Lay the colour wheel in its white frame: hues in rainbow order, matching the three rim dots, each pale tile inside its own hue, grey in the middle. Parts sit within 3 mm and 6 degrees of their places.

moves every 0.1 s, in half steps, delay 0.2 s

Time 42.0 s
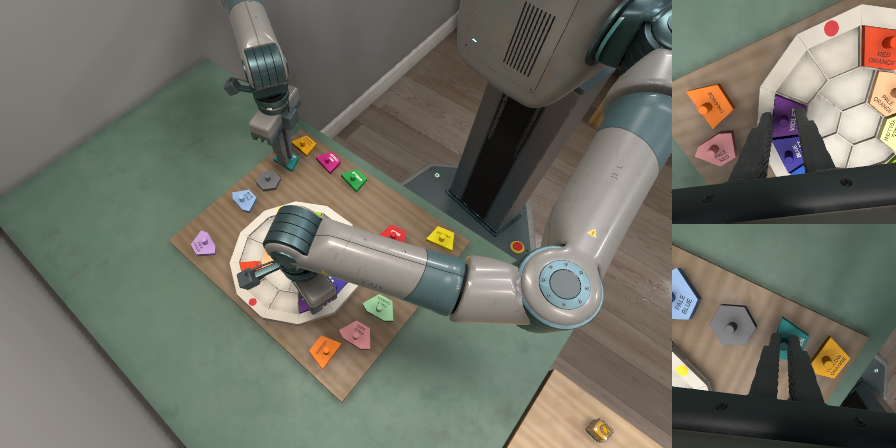C561 R463697406500600500542500591011e446628489 L481695317500600500444500583029e564629298

R503476499 L503476499
R504452498500496500500 L503454499
R512428484499480502500e492460478 L506450494
R523422467500456500500 L508460488
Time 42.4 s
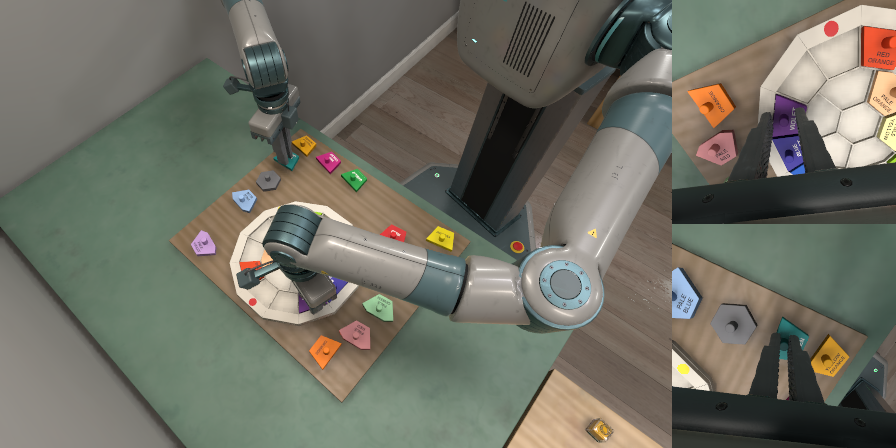C561 R463694406500600500542500591011e446626489 L481692317500600500444500583029e564628297

R538442441500424500500 L511478476
R549470420500398500500 L513490465
R557490408500384500500 L513496461
R559496405500378500500 L513498461
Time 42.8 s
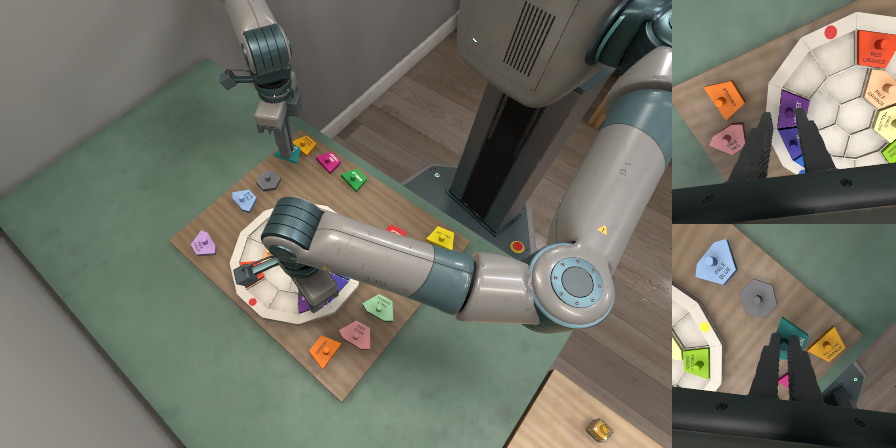C561 R468684398500600500504500600011e445621479 L482687314500600500444500583029e565625296

R561498406499376502500e513494387 L515498462
R559498407497376501500e517490392 L515498462
R561498406497376501500 L515498462
R559498407498376499500 L513498461
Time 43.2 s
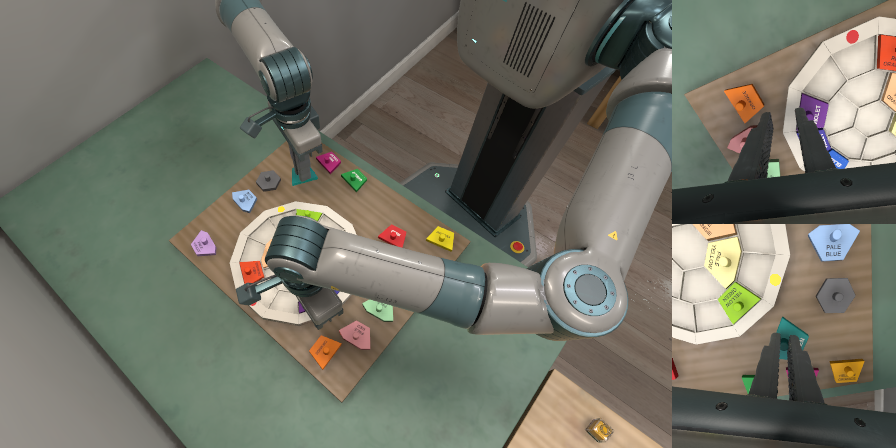C561 R478684381500600500435500576011e447620459 L484687307500600500444500583029e568625294

R561498406498376499500 L513498461
R559498407498376499500 L515498462
R559498407497376501500 L515498462
R557498411497382501500 L513498465
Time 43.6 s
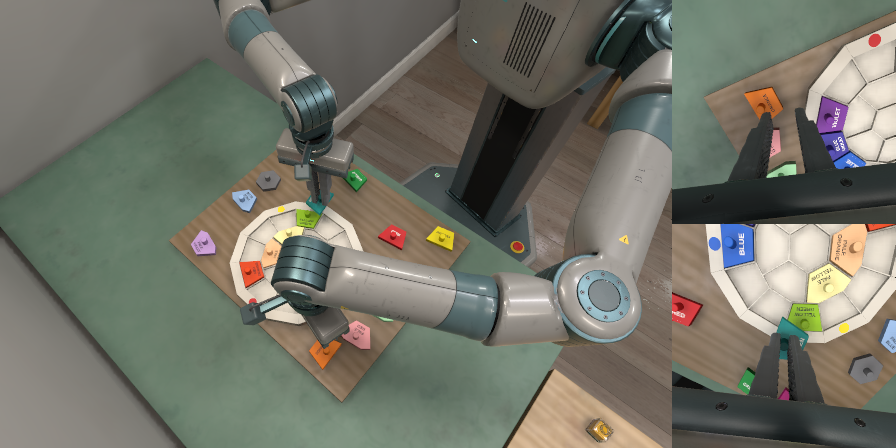C561 R488684364501600501401501512011e452619441 L486687300500600501444500583029e571625292

R545502429499406502500 L510500473
R531508451499434502500 L506506483
R515524476 L505514492
R507538493498486499500 L503518499
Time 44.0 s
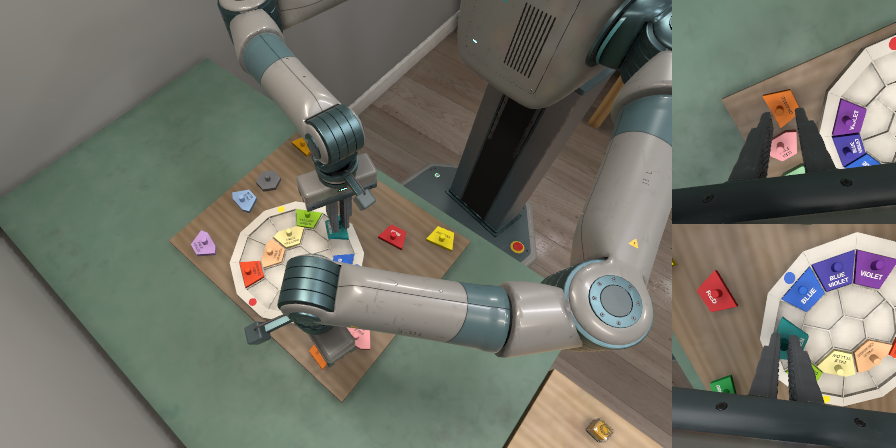C561 R496684351500600501411500454011e458618427 L488688294500600501444499583029e573625291

R502534501498496499500 L502514501
hold
L501500503
hold
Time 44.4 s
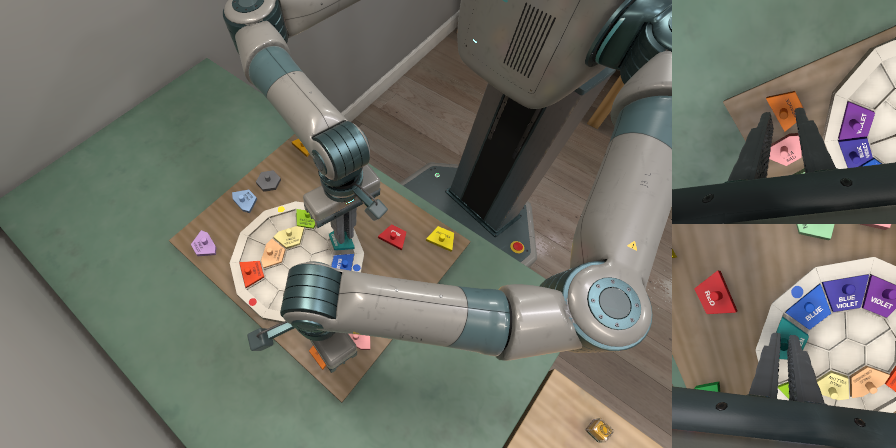C561 R497690350500600500414500448011e459621426 L488691294500600500444500583029e573626291

hold
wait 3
R498498503 L500496504e493494503
hold
hold
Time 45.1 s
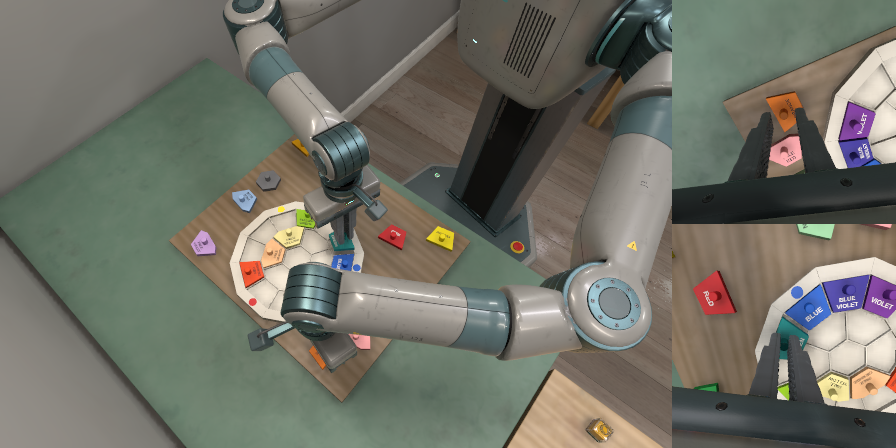C561 R497690350500600500414500448011e459621426 L488691294500600500444500583029e573626291

R501498503
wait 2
R501508503 L502514501
R501518503 L502530501
R502524501 L502536501
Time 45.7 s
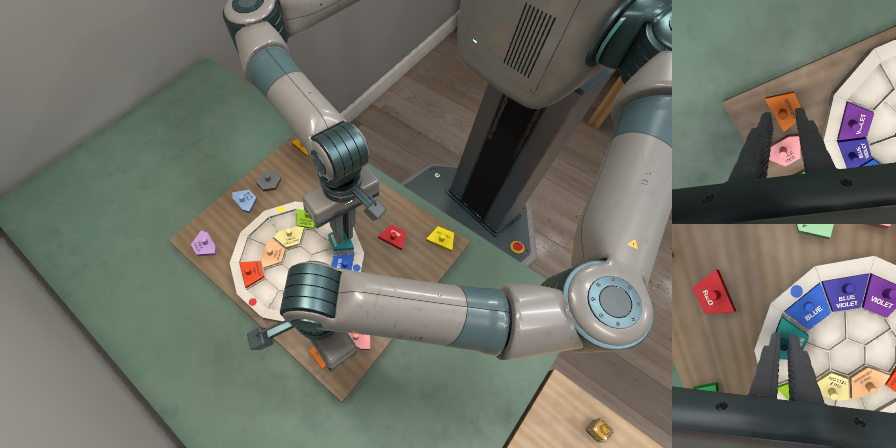C561 R497690350500600500414500448011e459621426 L488691294500600500444500583029e573626291

R502522501 L502530501
R502518501 L500516500
R501514503500500500519 L502506501499500502471
hold
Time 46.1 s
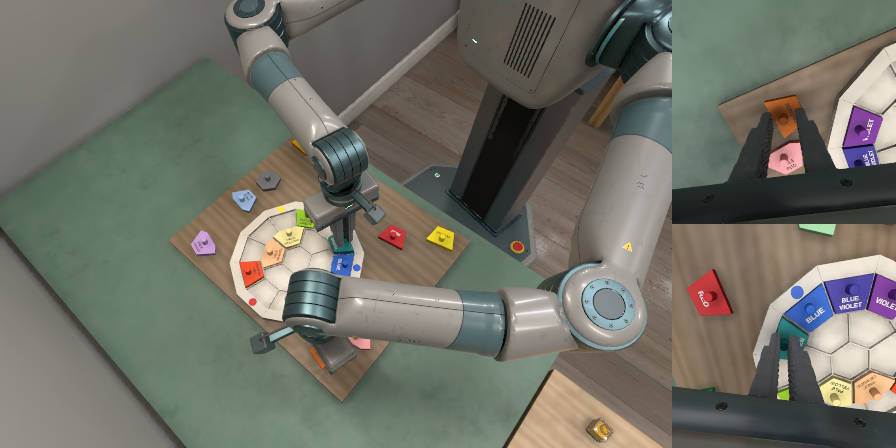C561 R497694350500600500414500448011e460624426 L488696294500600501444500583029e573629292

hold
hold
R501494503 L501494503
R501474503 L501474503
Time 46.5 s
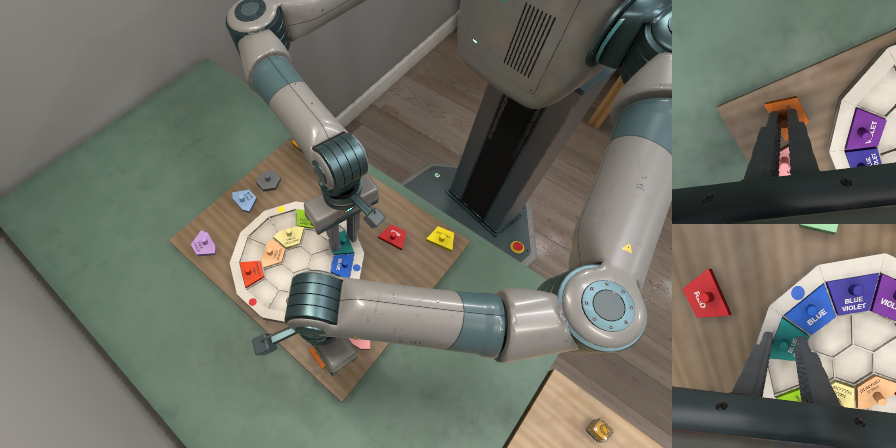C561 R497695350500600500414500448030e460625426 L488697294499600500444500583010e574629291

R501454503 L498450506500502500500
R503448514500508500500 L489428517498522499500
R505458529500516500500 L476422534498546499500
R507476548500526500500 L458442558499580497500e447462528
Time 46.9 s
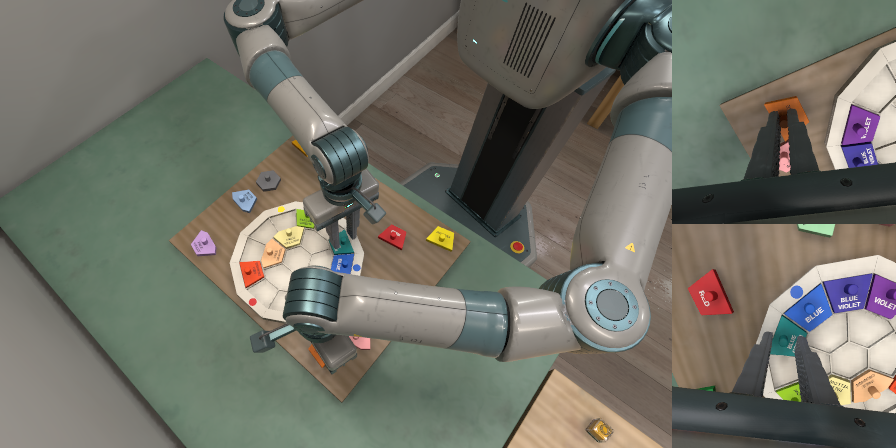C561 R497690350500600500414500449030e459621426 L487691294499600500447500585010e573626291

R508488562500534500500 L443468578501606498500
R510496570500538500500 L435490587500622500500
R510498573500540500500 L433496590500628500500
R512498574500540500500 L433498590499630502500
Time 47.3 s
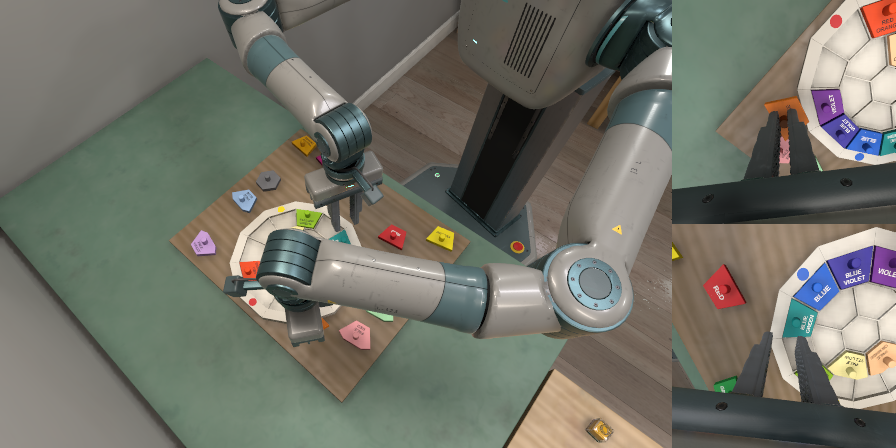C561 R498687359500600500406500466030e455620433 L479684306501600500501500600010e563621297

R512498574501542498500 L433496590499632502500e421490563
R512498574501542498500 L432498592499632502500e426488567
R510500573501542498500 L432496592499630502500e425490573
R511500571502540501500 L432498592501630503500e428488575
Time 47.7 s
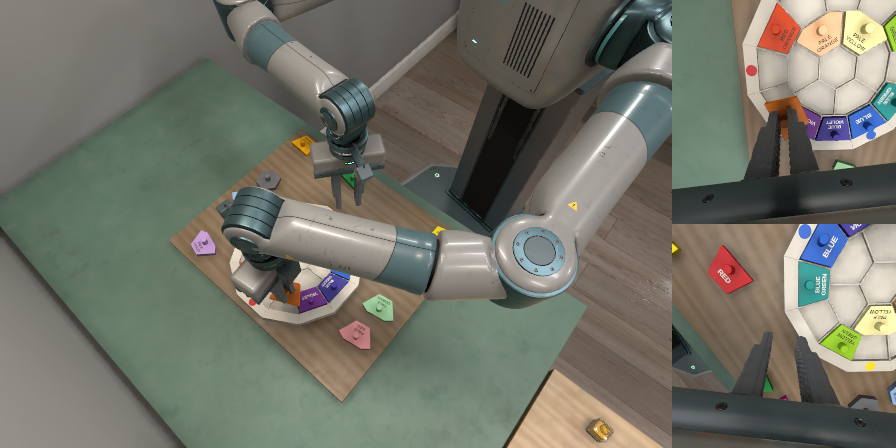C561 R500687372500600499400500490030e452622442 L467683321501600500571500570010e550619307

R513500572502540501500 L434498591502630501500
R513498572503540499500 L436498589500632500500
R512498570501540498500 L438498586499626502500
R509502556501532498500 L450500567499600502500
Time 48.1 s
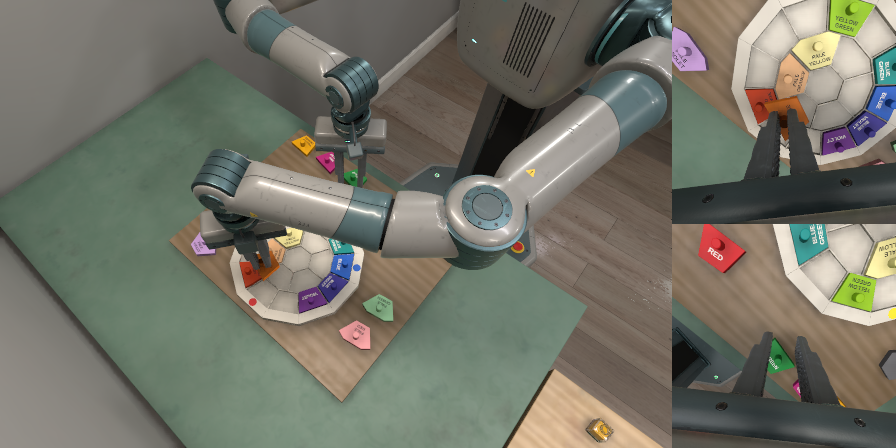C561 R501687384500600499401500515030e449623450 L455684337501600501600499499010e538617320

R507508538500522500500 L466508545501570503500
R505516518 L483524522501538503500
R505522508e500510507 L496538509
R504518500 L503534502
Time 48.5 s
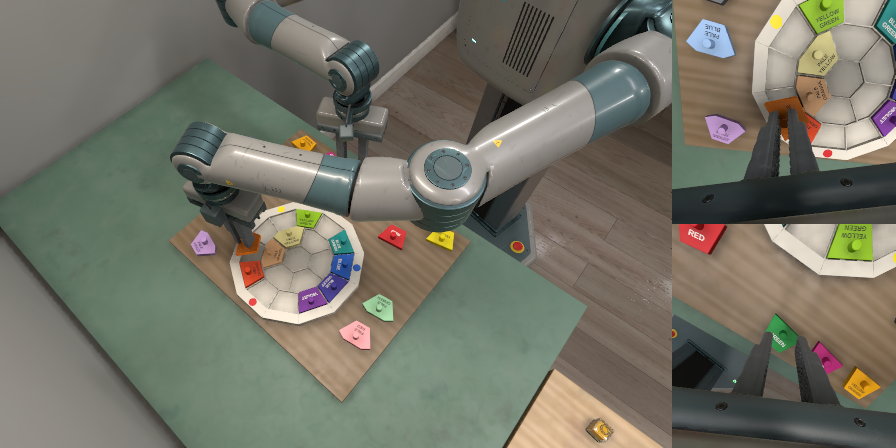C561 R502688392500600499405500530030e448625456 L447685346500600500588500452010e531618331

hold
hold
hold
hold
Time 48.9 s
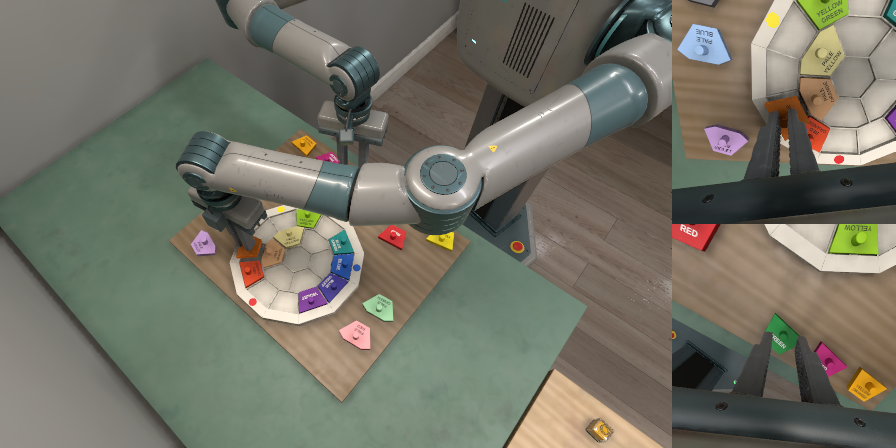C561 R502691392500600499405500530030e448625456 L447690347500600500587500450010e531620331

hold
L504498498
R504498498 L505498496
hold
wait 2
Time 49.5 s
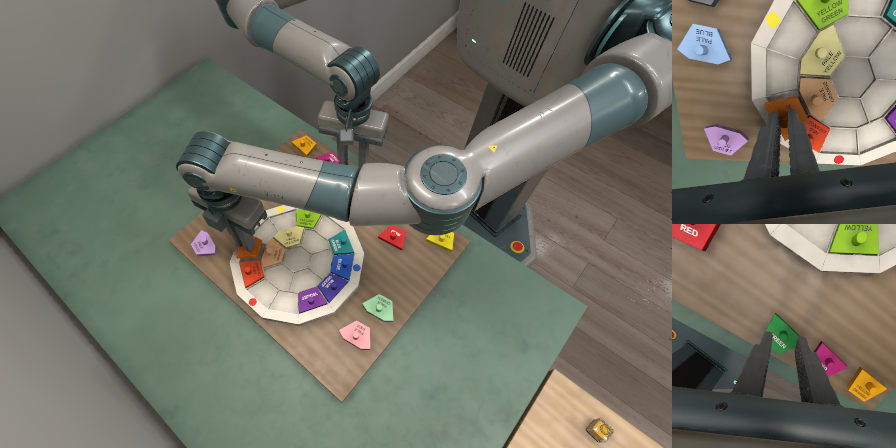C561 R503691392500600499405500530030e448625456 L447690346500600500587500450010e532620331

hold
R504514498 L505506503
R503530495 L505516503
R504536498 L506522502
R502530497 L504522500
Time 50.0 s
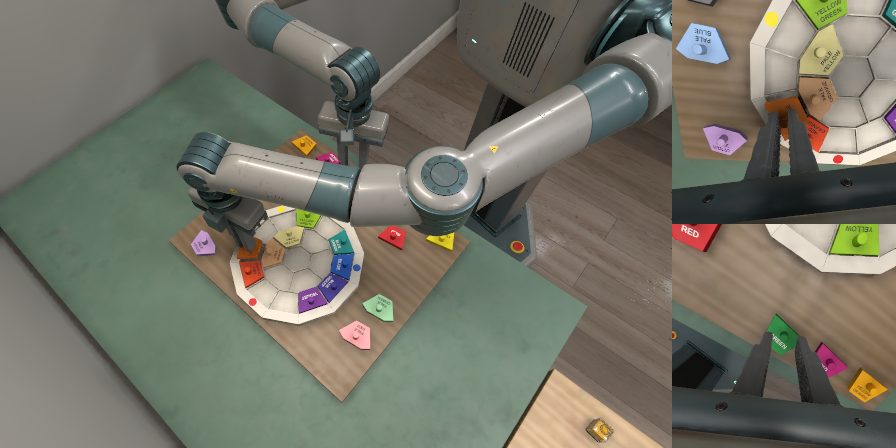C561 R503692392500600499405500530030e448627456 L447690346500600500587500450010e532621331

R503518499 L504518500
R503506499500500500470 L504514500500500500519
R502500501 L504508500
hold
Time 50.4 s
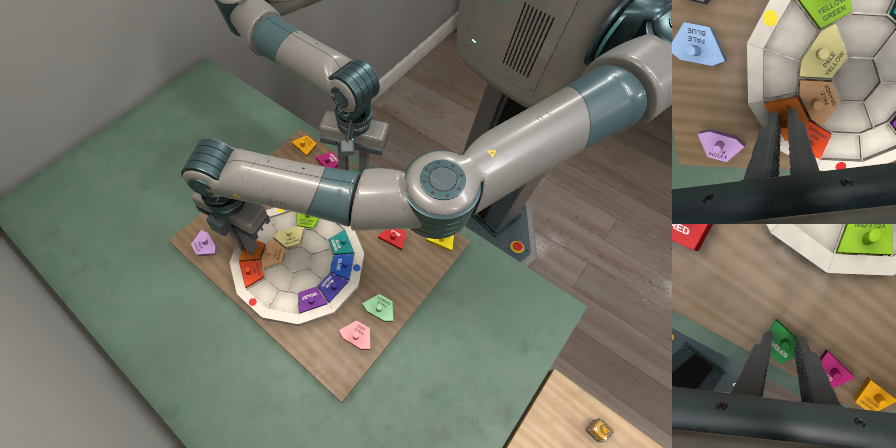C561 R503697391500600500405500530024e449630456 L448694346500600500587500450016e532623331

hold
R503494499 L502494501
R503476499 L502474501
R501452498500498500500 L506454499e497470498
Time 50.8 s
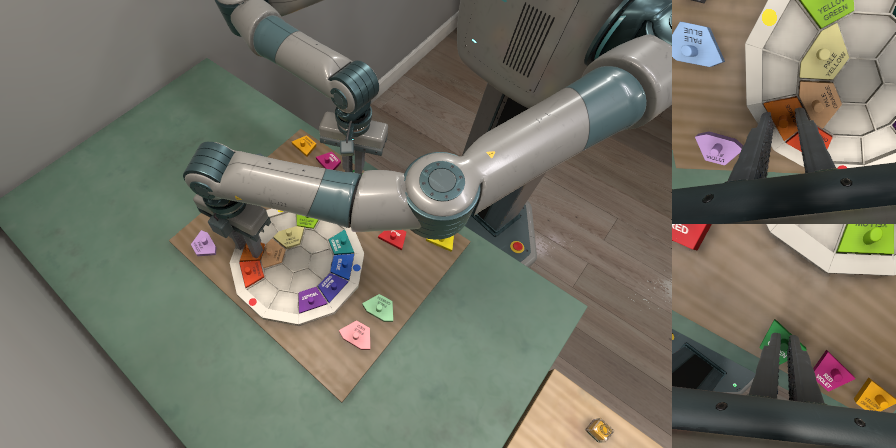C561 R503697391500600500405501530010e449630456 L448695346500600500587500450029e532624331

R500430493500480500500 L516448489
R497422486500456500500 L531460477
R495442475502422501500 L548478462
R488470466502398501500 L560490451
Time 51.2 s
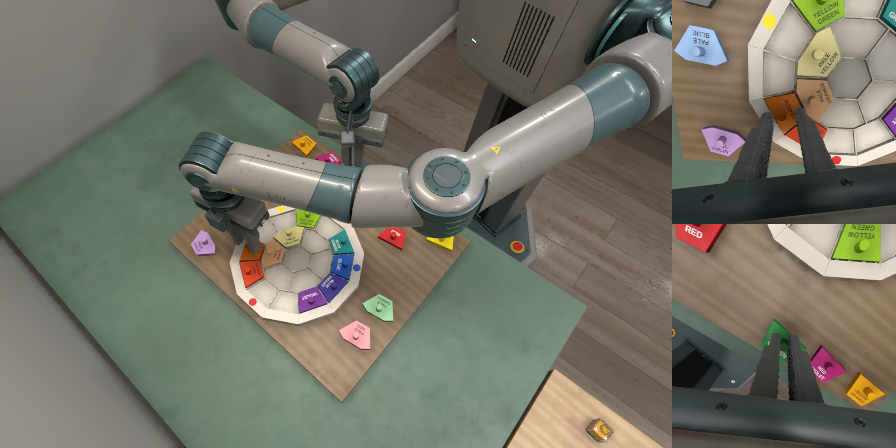C561 R502687390500600499402501520010e448623455 L450688345500600500587500450029e534619327

R486490463502382501500 L570496443
R485498460500376500500e504486479 L573498442
R485498460497374501500 L574498440
R484498461497374501500 L573498442
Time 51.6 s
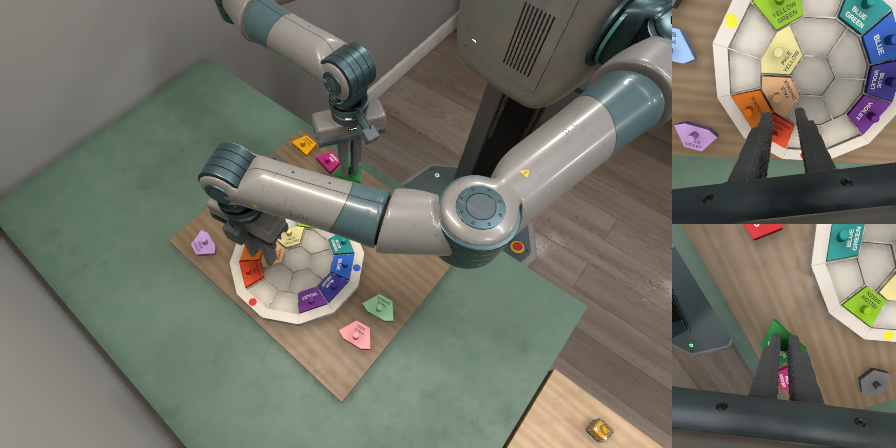C561 R500684384500600501410501456010e449619451 L460687336499600500587500450029e543620314

R484498461500374500500 L574498440e562502440
R484498461500374500500 L573498442e562500445
R484498459500374500500 L574498440e562498447
R484498461499374502500 L573498442
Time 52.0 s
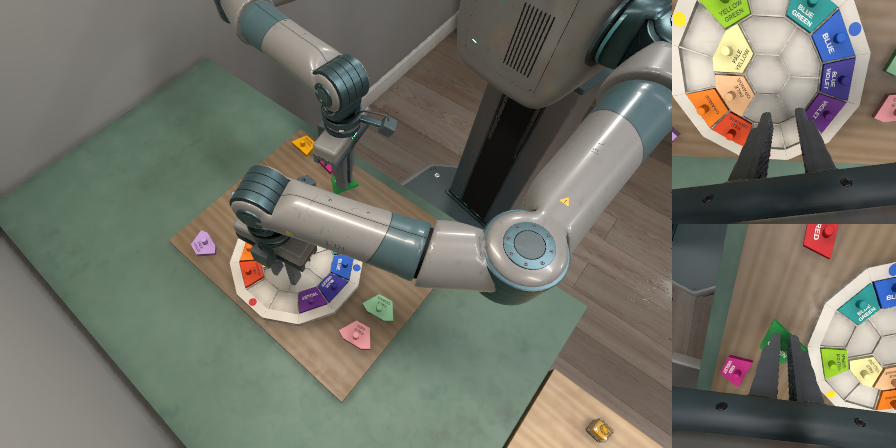C561 R497684377501600500465501406010e449617447 L473687325499600500587500450029e555620303

R484498461499374502500 L573498442
R484498461499374502500 L573498442
R483498460500374500500 L573498442
R485498460500374500500 L573498442
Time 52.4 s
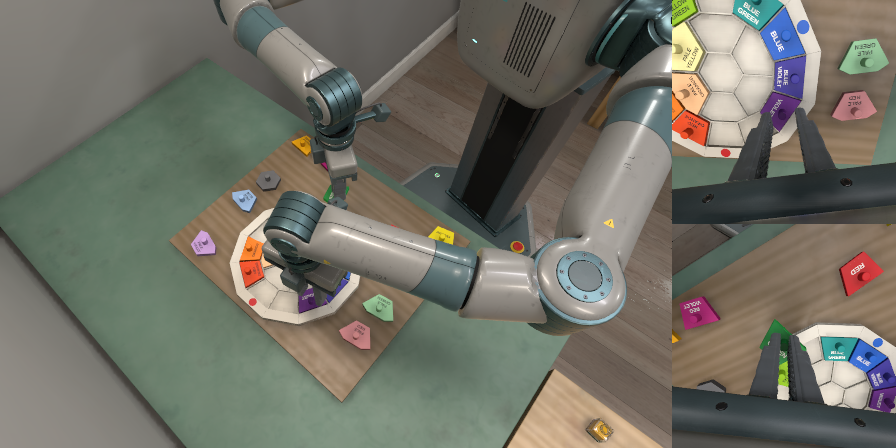C561 R494684370500600500539500408010e451616443 L485687315499600500587501450029e568620293

R484498461500374500500 L573498442
R483498463497378501500 L569498444
R488502471497402501500 L554502456e550498478
R491508480499432502500 L537506472
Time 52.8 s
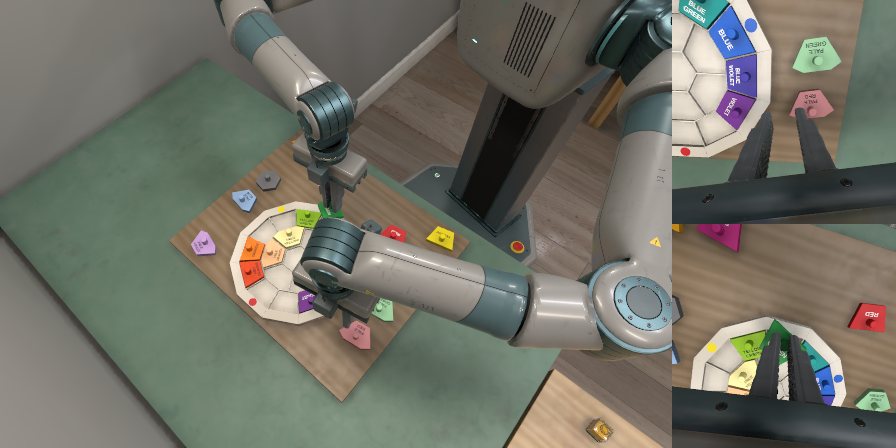C561 R491684363500600501592500460010e453615438 L497687304499600500587500450029e581621287

R495526492499464502500 L520512487
R498538499 L510518495
R501534503 L503516499
hold
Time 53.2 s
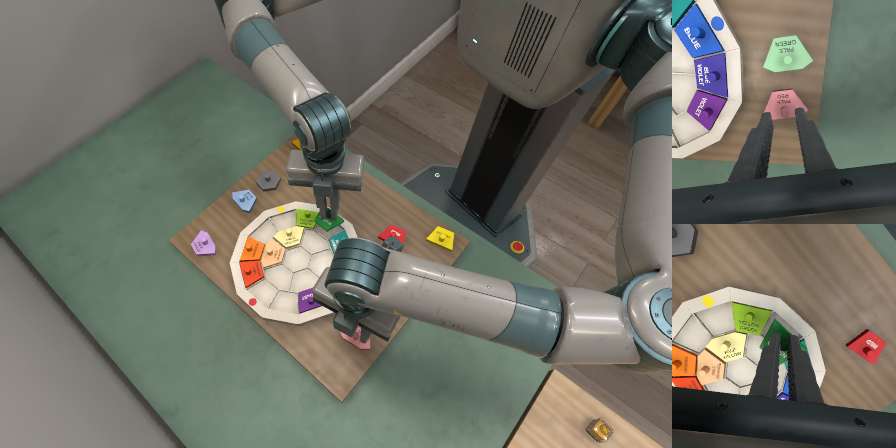C561 R490687360500600500599500489010e453617437 L502689300500600500587500450029e586621285

hold
hold
hold
hold
R500498504 L500498504
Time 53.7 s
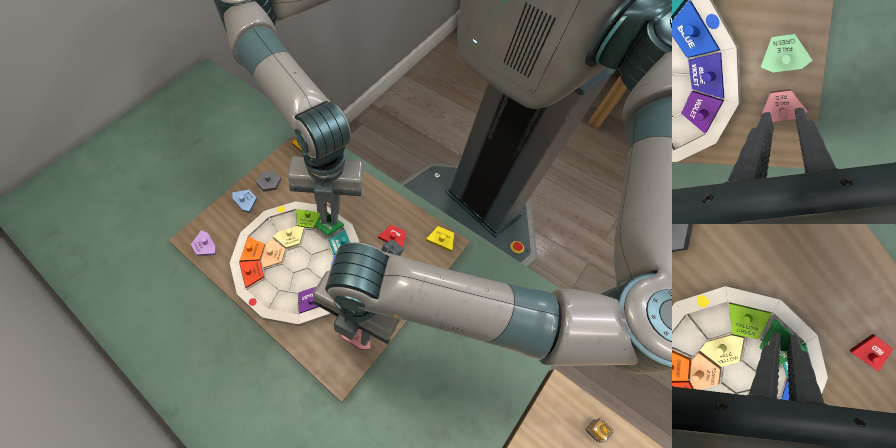C561 R490690360500600500599500489010e453618437 L502691300500600500587500450029e586622285

L498496506
R500498504 L498496506
hold
hold
hold
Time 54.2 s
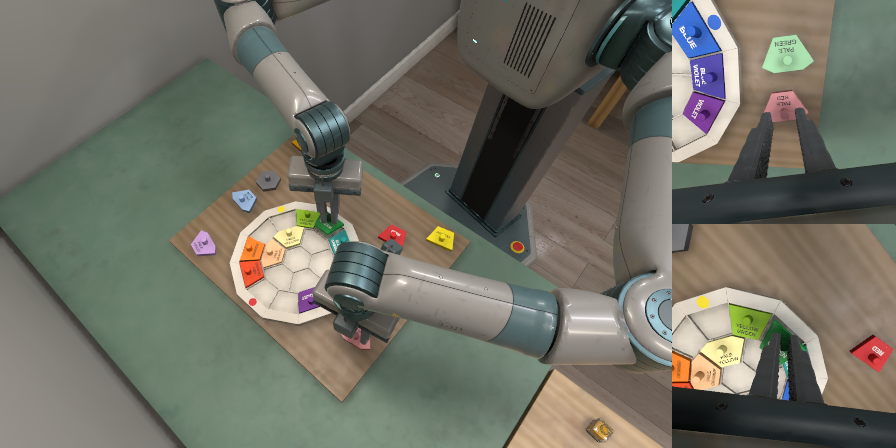C561 R489690360500600500599500489010e453618437 L502691301500600500587500450029e586622285

R500508504500498500500 L501514503
R500518504 L503530502
R500524504 L503536502
R501522503 L503530502
R501518503 L502516501
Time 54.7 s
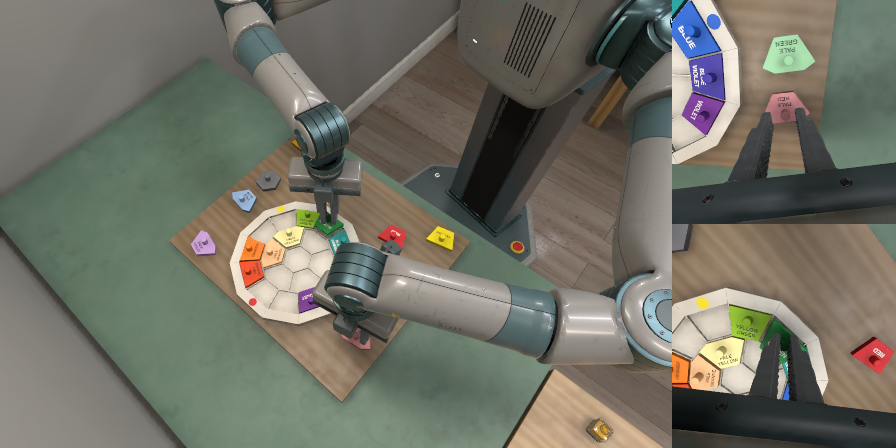C561 R489692361500600500600500490010e453620437 L502694301500600500587500450029e586624285

R501514503500500500519 L501506503500500500471
hold
hold
hold
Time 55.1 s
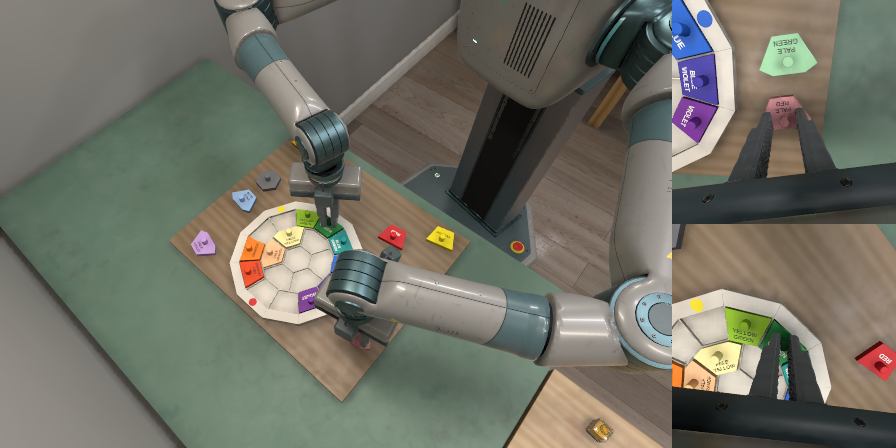C561 R489695361500600500600500490029e453622438 L502697301500600500587500450014e586625285

R499494502 L501494503
R501476503 L501474503
R498454506500502500500 L498450503
R494448525500510500500 L485428512500502500500
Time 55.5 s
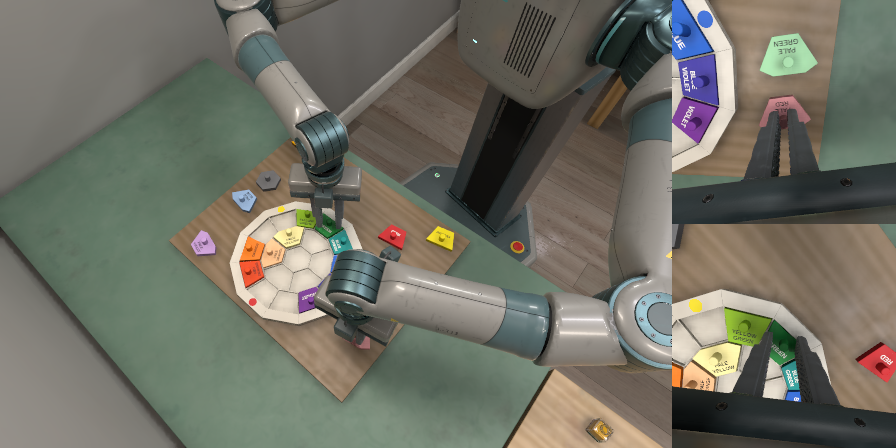C561 R489694361500600500600500490029e453621438 L502696301500600500587500450010e586625285

R486458551500522500500 L468422527500504500500
R477476587500536500500e470484580 L443444549498508499500e429472528
R469488615500548500500 L422468562498510499500e409480541
R462496633500556500500 L411490571498512499500e400494552
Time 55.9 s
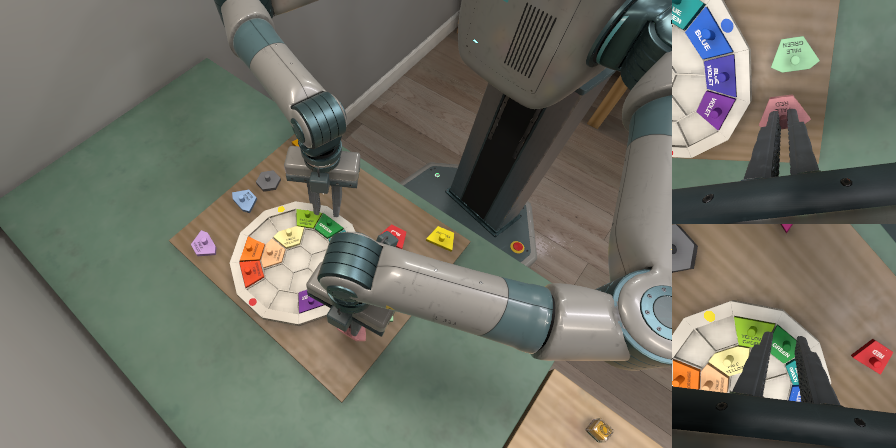C561 R487687368500600500598500479029e450617445 L497684304500600500586500448010e580619287

R461498639501560498500 L408496574499512502500e398498558
R462500640501560498500 L409498575499512502500e402500563
R462498640501560498500 L410498573499512502500e404498569
R464498638501560498500 L410498573499512502500e408498574
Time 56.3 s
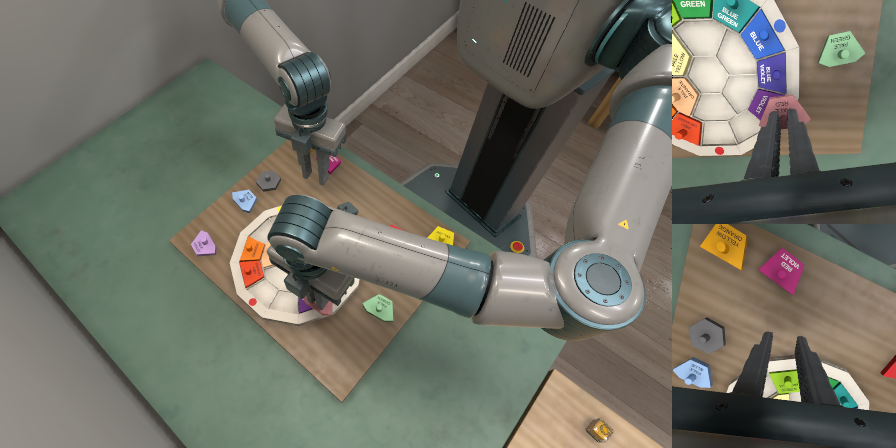C561 R480687391500600500585500447029e445616468 L481683317501600500582499442010e563618296

R464500634503558499500 L412498570501512503500
R474504607503548499500 L431502556
R484508573502532501500 L453508536501506503500
R493514536502516501500 L478526516
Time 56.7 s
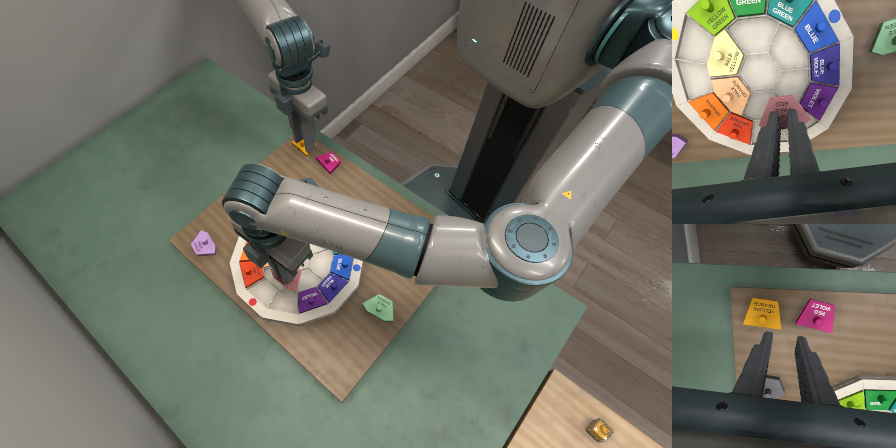C561 R474687414500600500562500422029e445616493 L466683329501600500578500437010e549617308

R499520513 L492538505
R501518503 L502534501
hold
R502500501500500500500
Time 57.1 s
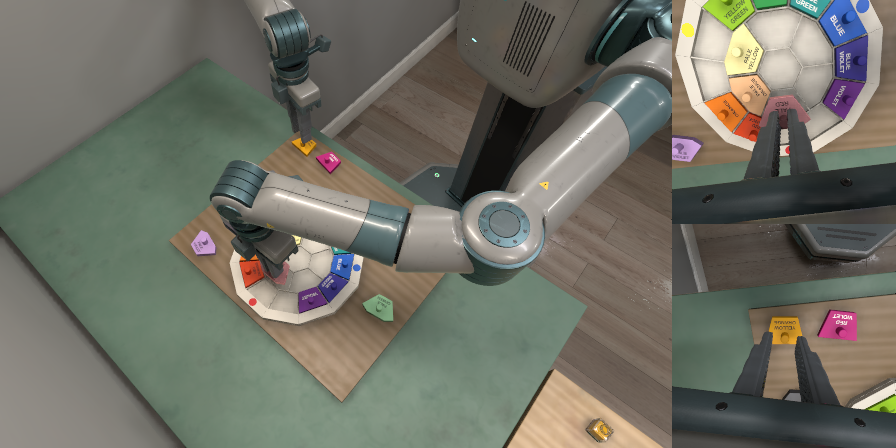C561 R473690418500600500557500418029e446618498 L463689331500600500577500436010e546620311

hold
R503498499 L503498499
hold
hold
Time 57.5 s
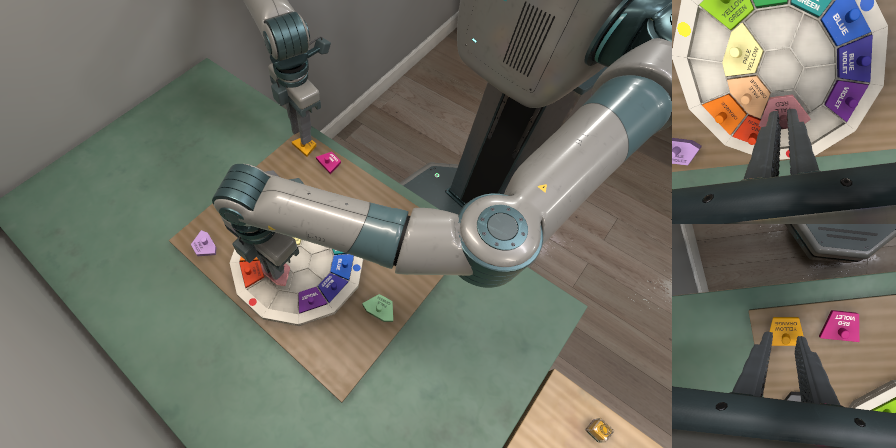C561 R472691419500600500556500417029e446618499 L463690331500600500577500436010e546621311

hold
R504498498 L504498498
R505498496
hold
hold
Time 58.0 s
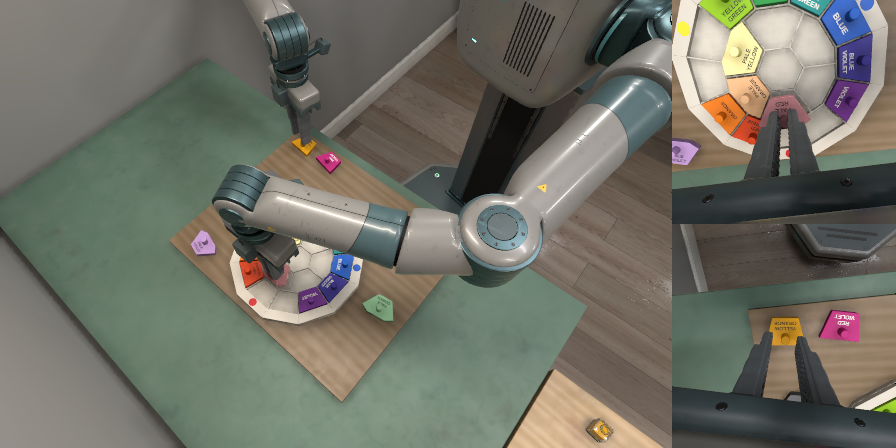C561 R473691418500600500557500418029e446618498 L463690331500600500577500436010e546621311

hold
R503514499 L504508500
R502528497 L506518502
R502534497 L507524500
R502528497 L504522500
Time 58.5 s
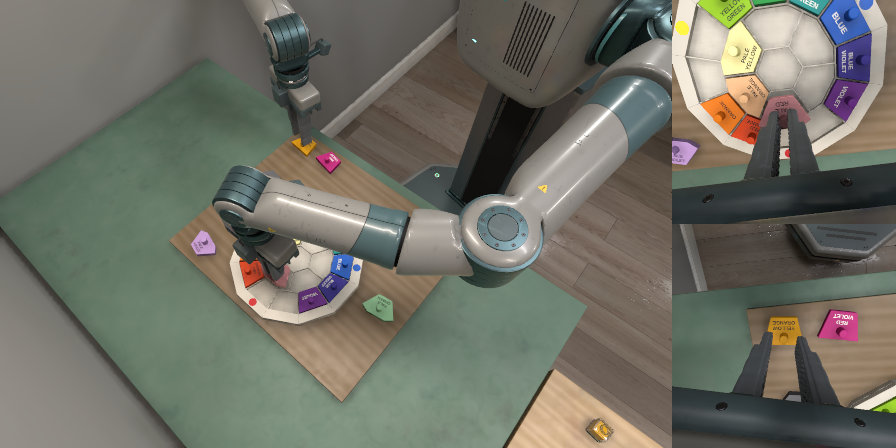C561 R473692418500600500556500417029e446620498 L463690331500600500577500436010e546622311

R503516499 L503516499
R503508499500500500471 L503512499500500500519
hold
hold
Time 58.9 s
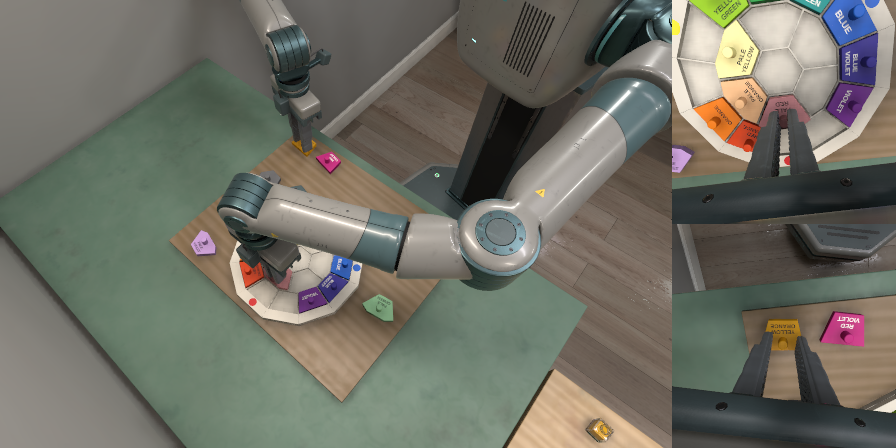C561 R473697417500600500557500418027e446622497 L463694331500600500577500436010e547624311

L503500499
R503494499 L503496499
R503476499 L503476499
R500452496500504500500 L508454503500498500500
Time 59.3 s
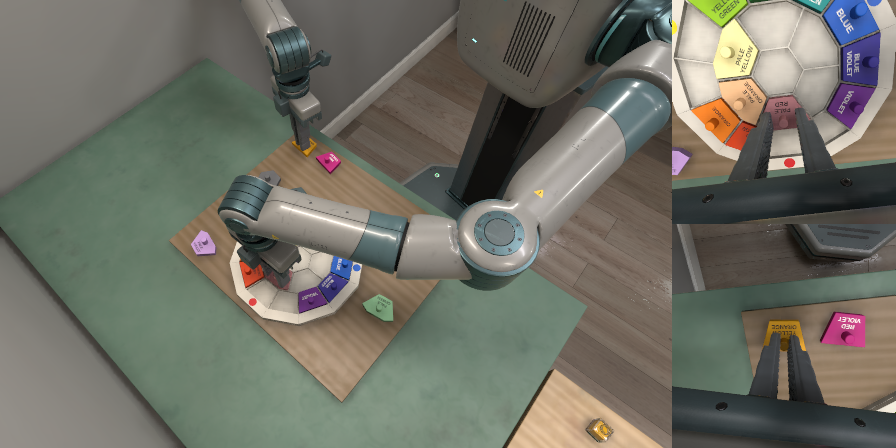C561 R473697417500600501556500417011e446622497 L463695331500600500577500436029e547624311

R494430477500518500500e494462477 L527448510500480500500e511470483
R488422452500536500500 L554460520500458500500e531484467
R478440419500556500500 L583478530500432500500e549500453
R472468396500570500500 L605490536500414500500e563512446
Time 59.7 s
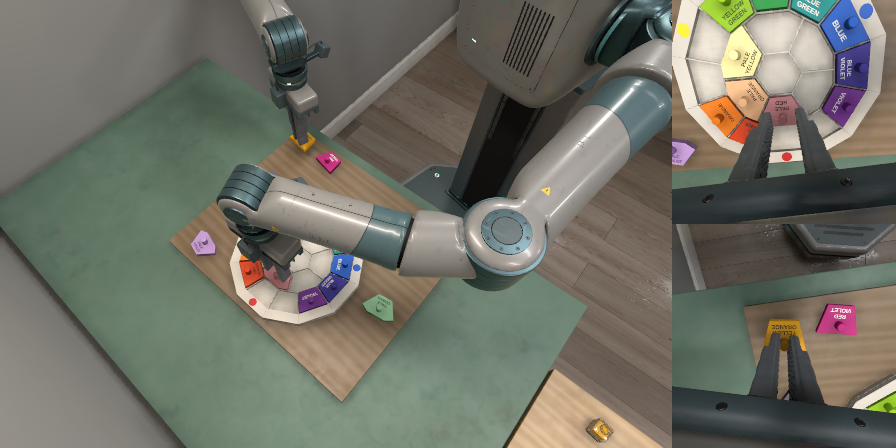C561 R471687414500600500548500413011e445616494 L467688332500600500583500444029e549620308

R468490384500580500500 L616496541501404498500e564516448
R464496382499582502500 L621500545501400498500e564518453
R464498382499584502500 L623500546501400498500
R462498381498586503500 L626498548501398498500
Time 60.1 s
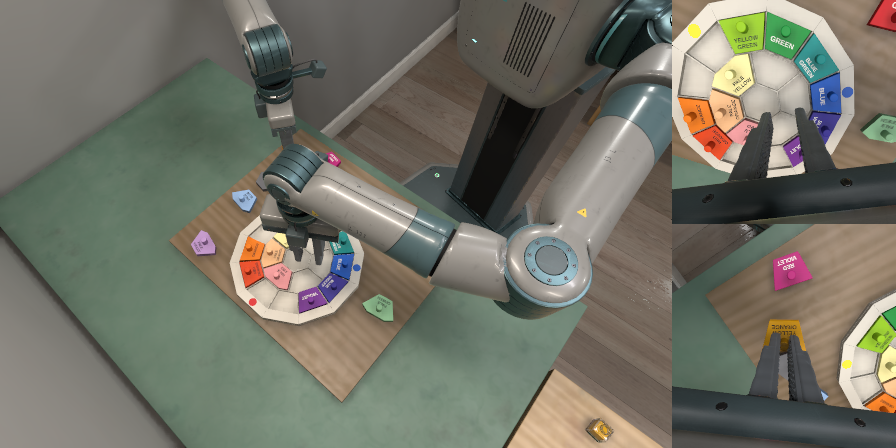C561 R466684398501600501512501401011e444615482 L482687338499600500599501487029e558621301

R462500378499588502500 L628498549501396498500
R461500375499588502500 L628500549504394498500
R461500375499588502500 L628500549504394498500
R467500393498576503500 L609502541502408497500
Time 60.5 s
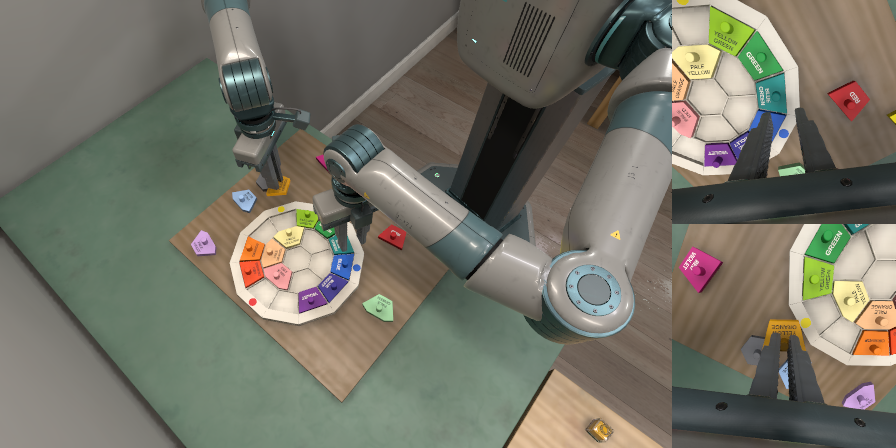C561 R459684374502600501455502411011e447616458 L506687347499600499584502554029e571626292

R476504423498556503500 L584506532502432497500
R484518454498534503500 L551512521501458498500
R491536480 L526518512
R497538493 L510518506
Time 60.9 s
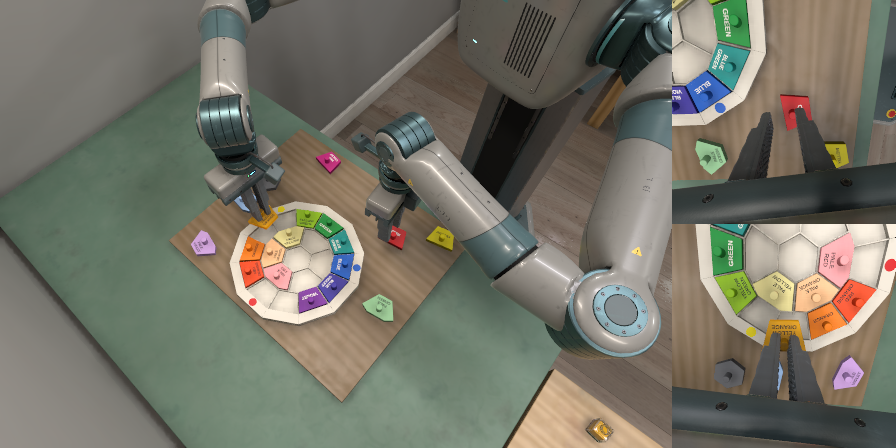C561 R454685359501600501425501434011e450616444 L522688352499600500552501585029e578630289

R500524500
hold
hold
hold
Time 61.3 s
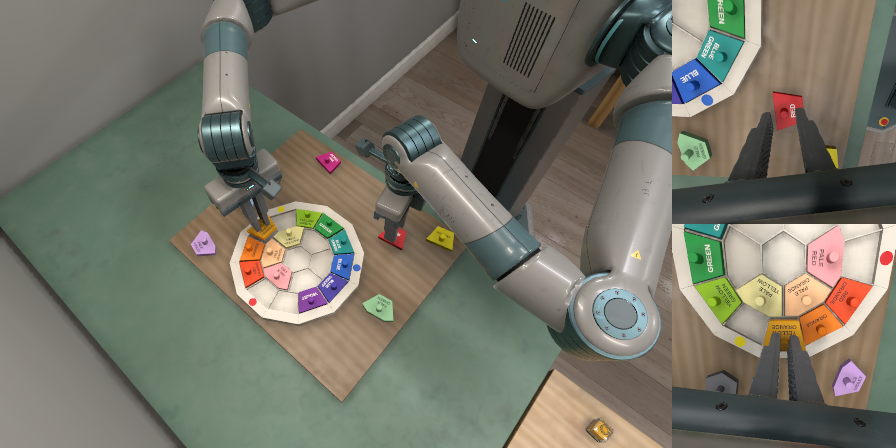C561 R453690358501600500424500435011e451619443 L523691353499600500550500587029e579631289

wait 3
R501498503 L501498503
R500498504 L500498504
hold
hold
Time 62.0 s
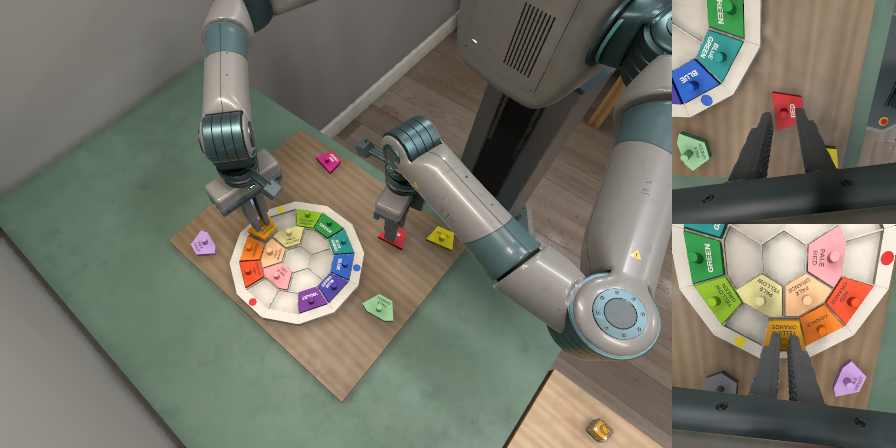C561 R453690358501600500424500435011e451619443 L523691353500600500550500587029e578631290

hold
R502500501 L502500501
R502508501 L500514500
R503518502 L500530500
R502524501 L502534501
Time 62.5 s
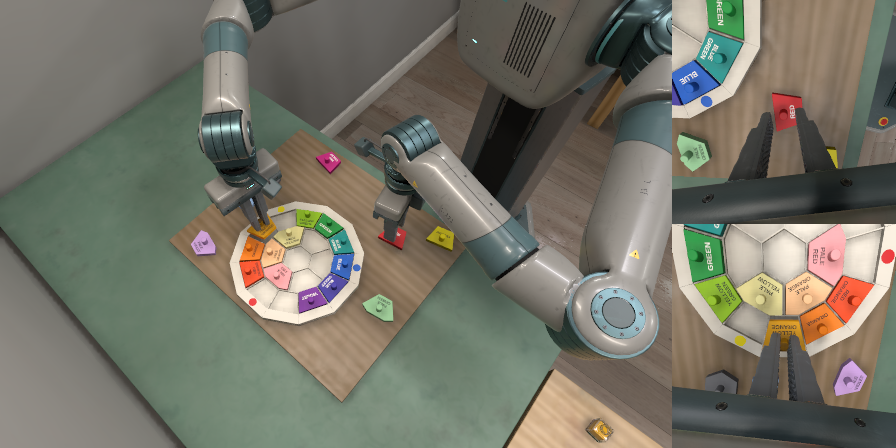C561 R453690358501600500424500435011e451620443 L523691353499600500550500587029e578632290

R502522501 L502530501
R501518503
R502514504500500500519 L502508501500500500471
hold
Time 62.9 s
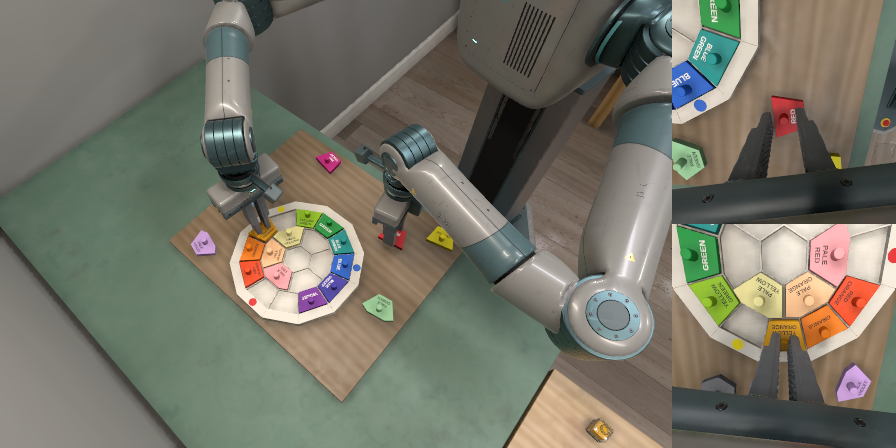C561 R453694358501600500424501435011e451622443 L523696353500600500550500587029e579635290

R502504501
hold
R502496501 L501496503
R502476501 L501476503
R501454503 L497452501e491466496
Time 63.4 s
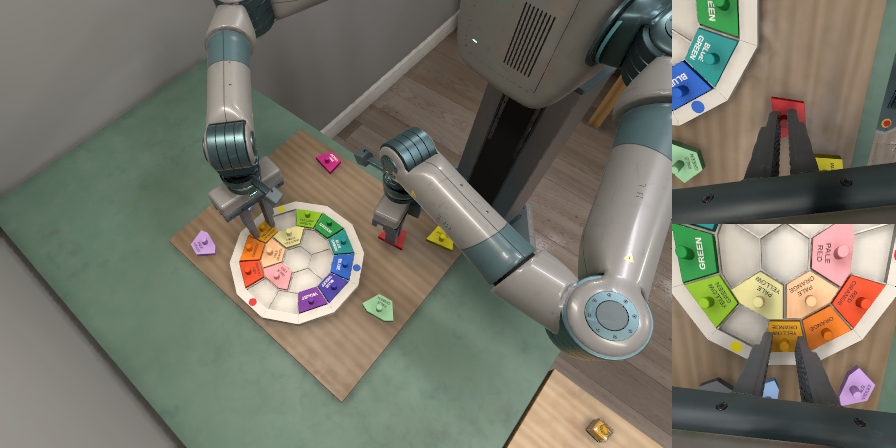C561 R453696358501600500424501435029e451622443 L523697353500600500550500587010e579635290

R501446513499508502500 L479428491
R502456527500518500500 L454422480498502499500
R502474544500530500500 L419442463499506497500
R500488559500540500500 L391470451500508500500
